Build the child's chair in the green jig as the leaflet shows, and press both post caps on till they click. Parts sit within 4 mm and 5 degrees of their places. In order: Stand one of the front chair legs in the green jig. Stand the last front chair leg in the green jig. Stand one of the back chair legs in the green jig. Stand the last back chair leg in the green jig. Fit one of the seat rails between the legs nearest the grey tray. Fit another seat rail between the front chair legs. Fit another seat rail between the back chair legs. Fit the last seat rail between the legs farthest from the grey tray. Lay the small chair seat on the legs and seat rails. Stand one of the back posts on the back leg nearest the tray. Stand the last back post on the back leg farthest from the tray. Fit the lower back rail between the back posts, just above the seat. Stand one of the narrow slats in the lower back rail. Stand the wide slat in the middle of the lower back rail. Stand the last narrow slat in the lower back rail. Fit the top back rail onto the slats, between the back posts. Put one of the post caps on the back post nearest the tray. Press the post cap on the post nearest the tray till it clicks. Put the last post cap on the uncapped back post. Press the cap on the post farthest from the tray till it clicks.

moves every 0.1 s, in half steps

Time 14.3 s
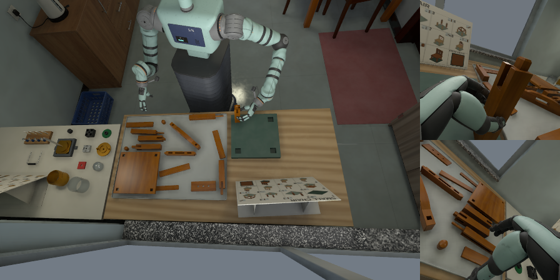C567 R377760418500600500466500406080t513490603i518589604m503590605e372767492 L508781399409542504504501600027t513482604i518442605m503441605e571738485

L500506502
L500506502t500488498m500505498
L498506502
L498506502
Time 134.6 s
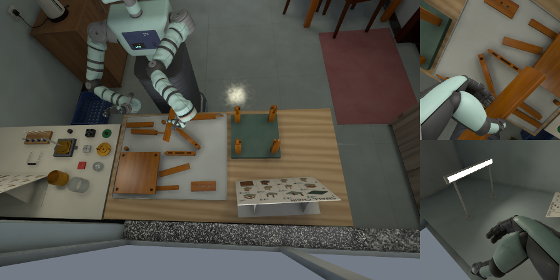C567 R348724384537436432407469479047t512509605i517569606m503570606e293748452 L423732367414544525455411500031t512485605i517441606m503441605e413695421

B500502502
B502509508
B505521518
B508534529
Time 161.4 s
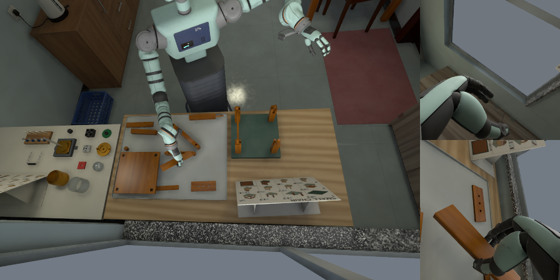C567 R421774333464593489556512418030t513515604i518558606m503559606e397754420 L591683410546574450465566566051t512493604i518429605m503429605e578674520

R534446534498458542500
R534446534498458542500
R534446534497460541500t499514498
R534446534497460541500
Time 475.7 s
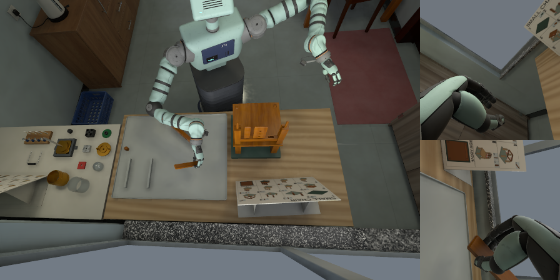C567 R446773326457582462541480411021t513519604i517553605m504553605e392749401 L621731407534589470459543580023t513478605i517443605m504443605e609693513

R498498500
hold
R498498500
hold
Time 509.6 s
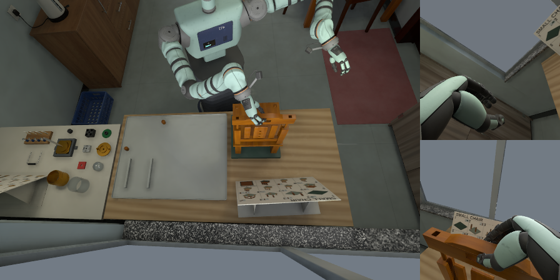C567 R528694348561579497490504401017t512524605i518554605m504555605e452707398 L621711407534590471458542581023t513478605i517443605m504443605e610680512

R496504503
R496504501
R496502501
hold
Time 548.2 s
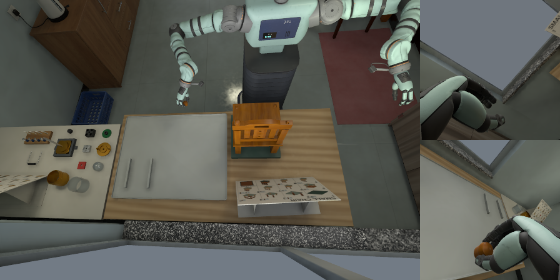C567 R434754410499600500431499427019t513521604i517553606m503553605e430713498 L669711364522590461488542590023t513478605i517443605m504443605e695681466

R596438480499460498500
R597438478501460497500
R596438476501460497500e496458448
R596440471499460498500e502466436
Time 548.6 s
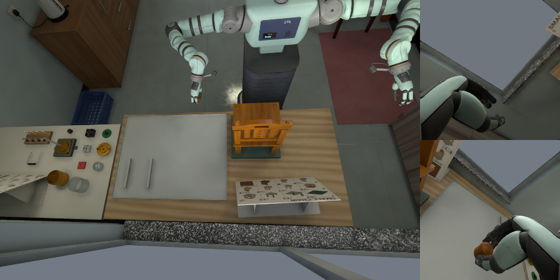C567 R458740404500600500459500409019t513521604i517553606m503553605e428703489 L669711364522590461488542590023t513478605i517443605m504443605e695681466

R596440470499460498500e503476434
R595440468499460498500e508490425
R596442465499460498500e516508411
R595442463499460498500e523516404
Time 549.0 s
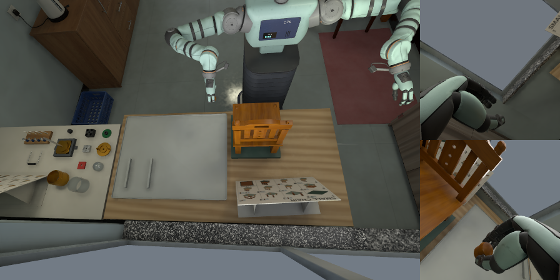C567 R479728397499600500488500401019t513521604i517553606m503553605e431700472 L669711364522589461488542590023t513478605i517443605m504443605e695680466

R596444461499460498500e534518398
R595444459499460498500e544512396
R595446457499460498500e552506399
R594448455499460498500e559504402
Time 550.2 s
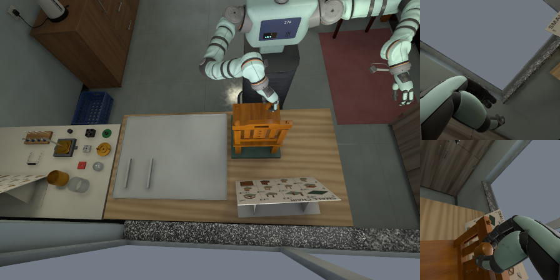C567 R539697361500600501569501428019t513521604i517553606m503553605e478695417 L669711364522590461488542590023t513478605i517443605m504443605e695680466

R576464432497468499500
R567480442496472500500
R550502458496478500500
R529516475497488499500
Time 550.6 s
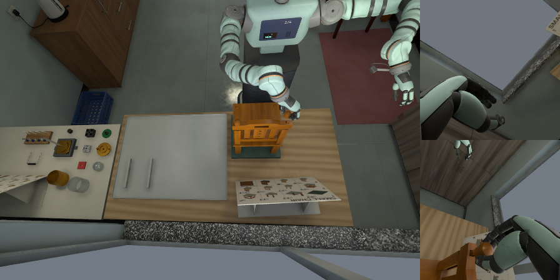C567 R554694348500600501583501444019t513521604i517553606m503553605e501686412 L669711364522590461488542590023t513478605i517443605m504443605e695680466

R508524493497496499500
R498520501
hold
R497500503497500499500
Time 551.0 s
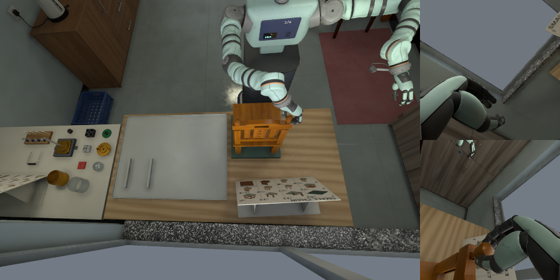C567 R555698346501600501584500446019t513521604i517553606m503553605e502689412 L669711364522590461488542590023t513478605i517443605m504443605e695680466

hold
hold
R499500503502500499500
R497502503503500497500
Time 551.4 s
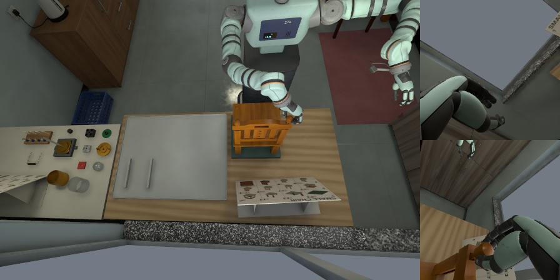C567 R555698346501600500584499446019t513521604i517553606m503553605e502689412 L669711364522590461488542590023t513478605i517443605m504443605e695680466

R497504503502500495500
R497504503502500495500
R497504503503500497500
R497506503
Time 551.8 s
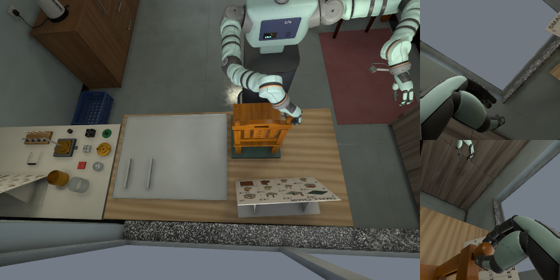C567 R555700346504600502584498446019t513521604i517553606m503553605e501691412 L669711364522590461488542590023t513478605i517443605m504443605e695680466

R497506503
R497506503
R497506503
R497506503
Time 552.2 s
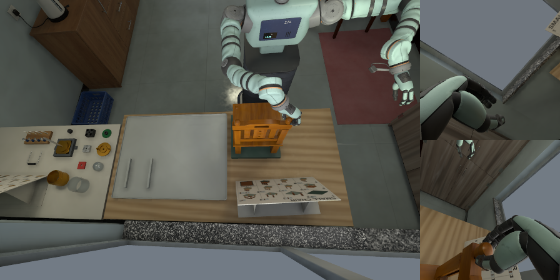C567 R555702346504600503584498446019t513521604i517553606m503553605e501692412 L669711364522590461488542590023t513478605i517443605m504443605e695680466

R497508503
R499508503
R499504503
R497502503
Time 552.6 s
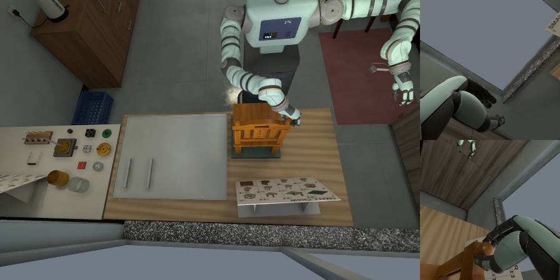C567 R555704346504600503584498446019t513521604i517553606m503553605e500693412 L669711364522590461488542590023t513478605i517443605m504443605e695680466

hold
hold
R497498503
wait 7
Rt501513497i500489496m501498500
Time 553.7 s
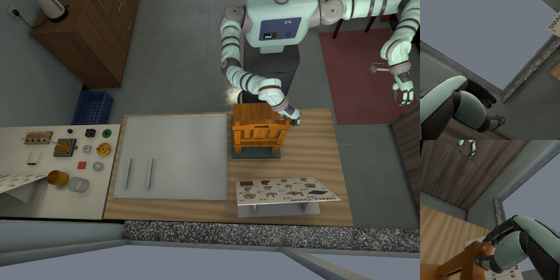C567 R555704346504600503584498446018t513521604i517552606m503553605e500694412 L669711364522590461488542590023t513478605i517443605m504443605e695680466

Rt500506499i500495499m500499500
Rt500499500i500501500m499500500
Rm500501500
Rt500498500i499502500m500502500
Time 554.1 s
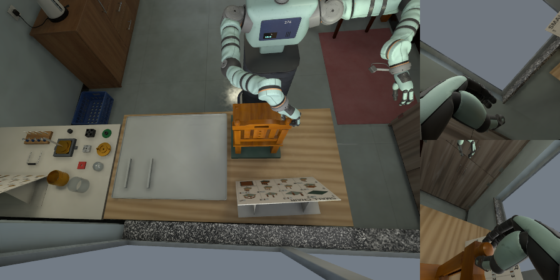C567 R555704346504600503584498446021t512520605i518554606m503553605e500694412 L669711364522590461488542590023t513478605i517443605m504443605e695680466

R497496503t500498500i500502500m500503500
Rt500497500i500503500m500504500
Rt500494500i500509499m500507500
Rt501497500m500507500
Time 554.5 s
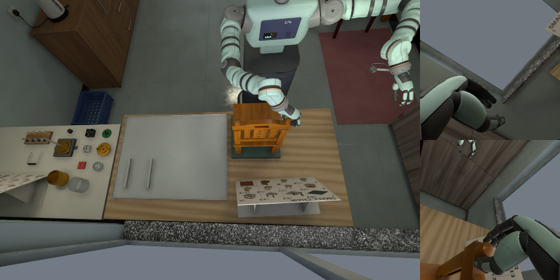C567 R555704346504600503584498446028t512517605i518557606m503558605e500694412 L669711364522590461488542590023t513478605i517443605m504443605e695680466

Rt501499500i500506499
Ri500502500
Rt500501500m501501500
hold
R497490503i500499500
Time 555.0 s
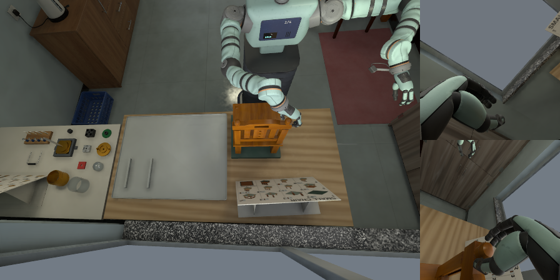C567 R555704346504600503584498446034t513516604i517563606m503563605e500694412 L669711364522590461488542590023t513478605i517443605m504443605e695680466

R497478503
R497470503
R495470504
R495478504
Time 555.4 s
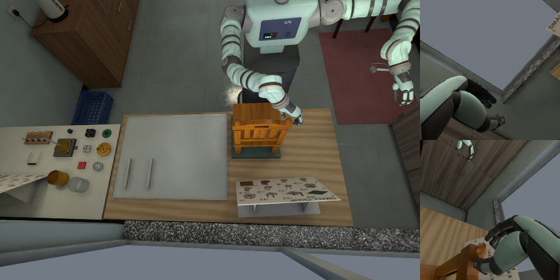C567 R555699346504600503584498446034t513516604i517563605m504563605e501690412 L669711364522590461488542590023t513478605i517443605m504443605e695680466

hold
hold
R497496503
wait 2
R495496504
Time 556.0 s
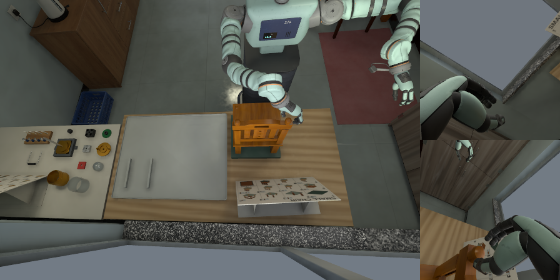C567 R555697346504600503584498446034t513516604i517563605m504563605e501689412 L669711364522590461488542590023t513478605i517443605m504443605e695680466

R493496505
hold
hold
hold
R502496504500502500500t500505500i500495500m500495500
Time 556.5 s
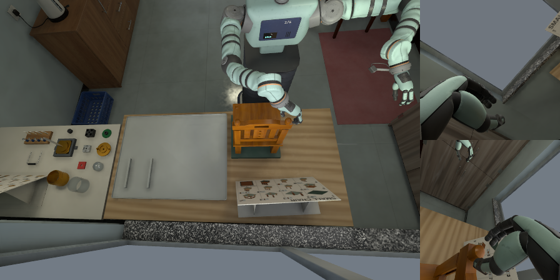C567 R554697346504600503584498446034t513516604i517563605m504563605e501689412 L669711364522590461488542590023t513478605i517443605m504443605e695680466

R504496505t500511500i500489500m500490500
Rt500512500i500487500m500488500
R497496503502500499500t500505500i500495500m500496500
Rt500505499i500496499m500498500
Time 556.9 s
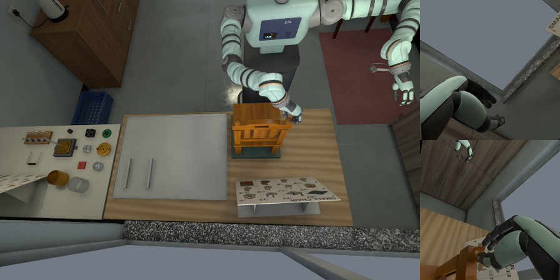C567 R555697347504600504584498445013t513526605i517552606m504553605e501689412 L669711364522590461488542590023t513478605i517443605m504443605e695680466

R497498503500500500500t500501500i500497500m500498500
Ri500498500m500499500
Rt500505499i500496499m500498499
R497502503t500503500i500499500m500497500
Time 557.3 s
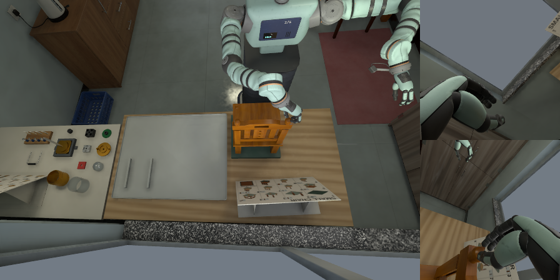C567 R555697347504600503584498445008t513529604i517548605m504551605e501689412 L669711364522590461488542590023t513478605i517443605m504443605e695680466

R497508503t500504499i500497499m500498500
R497510503t500500501i500501500
R497508503t500501500i500499500
R497508503t500506498i500497499m500498499
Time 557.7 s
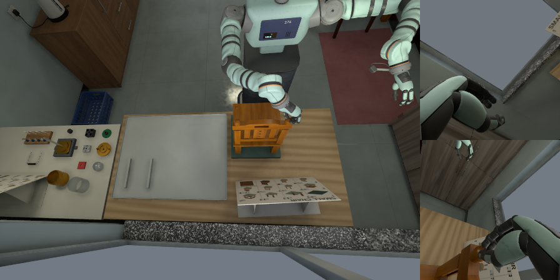C567 R555699347504600503584498445005t513531604i517548605m504549605e501690412 L669711364522590461488542590023t513478605i517443605m504443605e695680466

R497512503t501511496i500493498m500497499
R496514502t501510497i500494498
R496518500t501508497
Rt500505499i500497499m500498500
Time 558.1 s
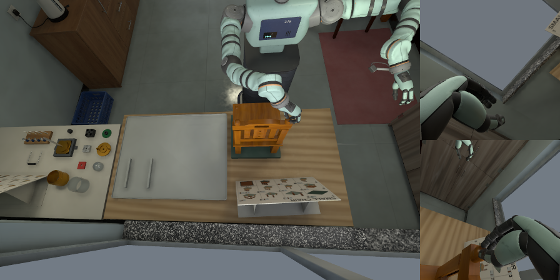C567 R555699347505600503584498445003t513531604i518546605m504550605e500691412 L669711364522590461488542590023t513478605i517443605m504443605e695680466

hold
R497516499
Rt500506498i500498499
Rt500505498i500497499
hold
R496514500t500504499i499498500
R496504500t500500499i500502500m500501500
R495490498t500493501i500510501m500507501
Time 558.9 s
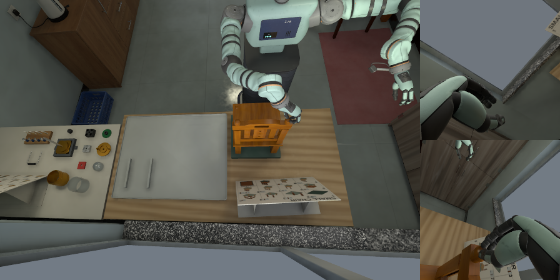C567 R555699347504600503584498445003t513531604i518546605m504550605e501690412 L669711364522590461488542590023t513478605i517443605m504443605e695681466

R496472500t500487501i500514501m500511501
R497456503i500513501
R498460505
R498470505501498502500t500496500
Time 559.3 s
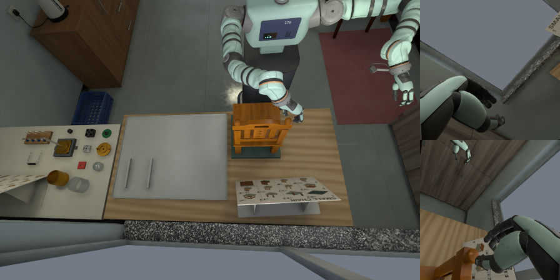C567 R555693346504600504584498445027t513520605i518560606m504560606e503685412 L669711364522590461488542590023t513478605i517443605m504443605e695680466

hold
hold
R496498502
hold
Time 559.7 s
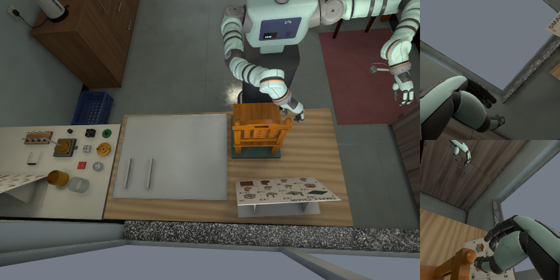C567 R554691346503600504584500446030t513518605i518561606m504561606e505682413 L669711364522590461488542590023t513478605i517443605m504443605e695680466

hold
Le502516495
Le506534493
Le504542488
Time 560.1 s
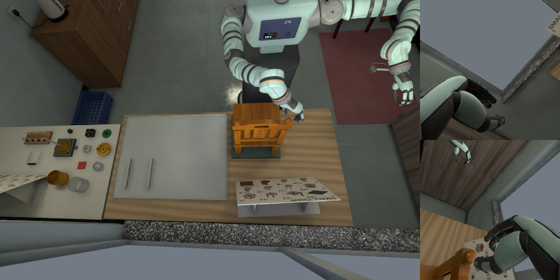C567 R554691346503600504584499446030t513518605i518561606m504561606e505682413 L669711364522590461488542590023t513478605i517443605m504443605e695683466

Le503550486
L496498502e505566485
Le501580482
R497498508t500499500m500501500 L498496505t500502500i500498500m500498500e497582482
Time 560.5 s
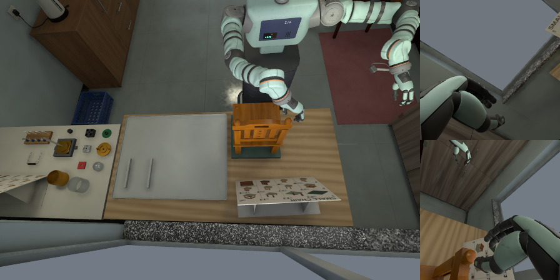C567 R554691346503600504584499446030t513518605i518561606m504561606e505682413 L669711364522590461488542590023t513478605i517443605m504443605e696696463

R491494519t500494500i500506500m500506500 L502494514t500508500i500492500m500493500e498548496
R484488535t500488500i500512500m500512500 L506488530t500513500i500487500m500488500e503504518
R472486559t500484500i500516500m500516500 L508484551t500517500i500483500m500484500
R462480581t500481500i500518500m500518500 L508478568t500518500i500482500m500482500
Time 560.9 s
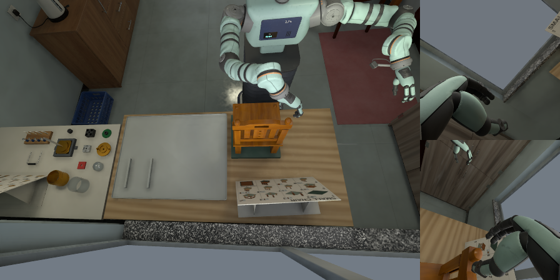C567 R552689353503600503584499446050t512508605i518571606m503571606e496686413 L671709369522589461488542590045t513489605i517431606m504432605e697699469

R454480594t500485499m500515499 L512474582t500518500i500483500m500483500e513508564
R451476602502500499500i500508499m500509499 L518470592e508544562
R453476601i500503499 L523472594
R456474598 L531468596
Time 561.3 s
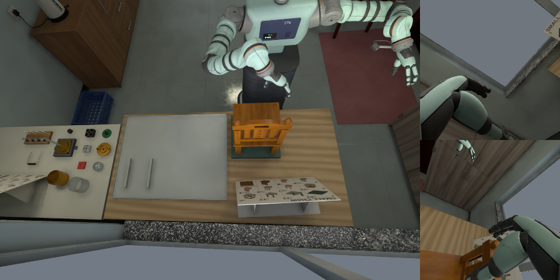C567 R542685374503600502584498445078t512494604i518584606m503585605e477690417 L675703389522589460488543590079t513506604i517414605m504415605e699707483

R460482588t500499500 L533474597
R467482572 L536474593
R476486551 L544480581
R481490534 L550488564
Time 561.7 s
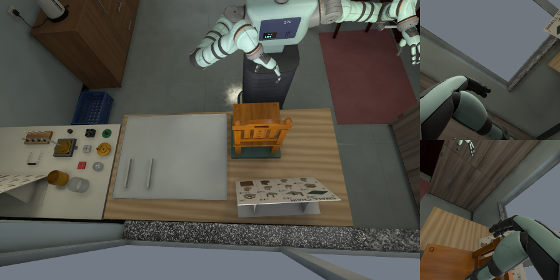C567 R535682390503600503584499446080t512493604i518585605m503585605e465687424 L684699409522589460488543590080t513507604i517414605m504415605e697718496

R490492517 L545498525
R496496506 L536508487
R498498501 L524512475
L511508480
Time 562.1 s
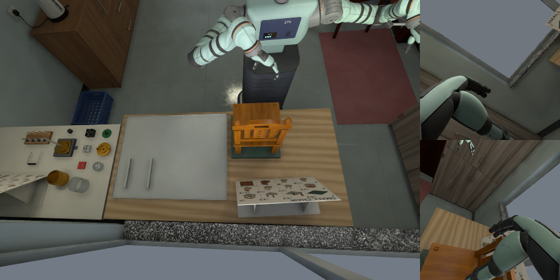C567 R534681392503600504584499446079t512493604i518585605m503585605e463686425 L692700410522590461488542590080t513507604i517414605m504415605e695722497

L503502490e498506486
hold
hold
hold
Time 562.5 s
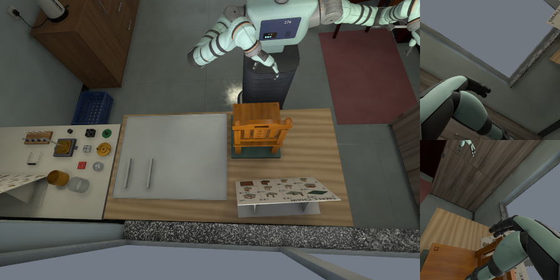C567 R534681392503600504584499446079t512493604i518585605m503585605e463686425 L693701408522590462488542590080t513507604i517414605m504415605e695723495

hold
hold
R498498501
R498500501
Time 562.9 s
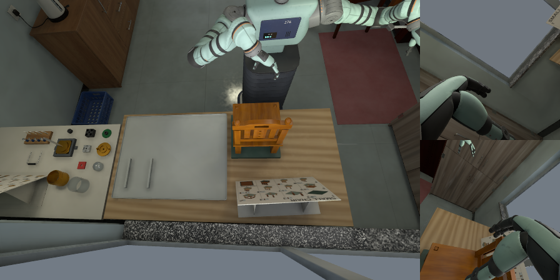C567 R534681392503600504584499446079t512493604i518585605m503585605e463686425 L693701407522590461488542590080t513507604i517414605m504415605e695723495

hold
hold
hold
hold
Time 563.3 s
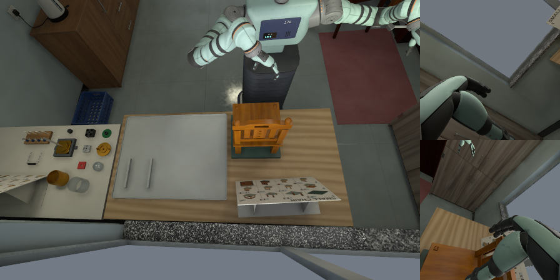C567 R534681392503600504584499446079t512493604i518585605m503585605e463686425 L693701408522590461488542590080t513507604i517414605m504415605e695723495

hold
hold
hold
hold
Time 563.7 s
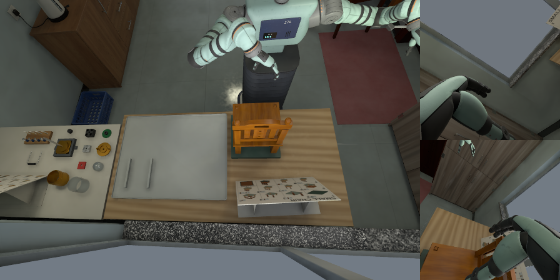C567 R534682391503600504584499446079t512493604i518585605m503585605e463686425 L693701407522590461488542590080t513507604i517414605m504415605e695723495

done
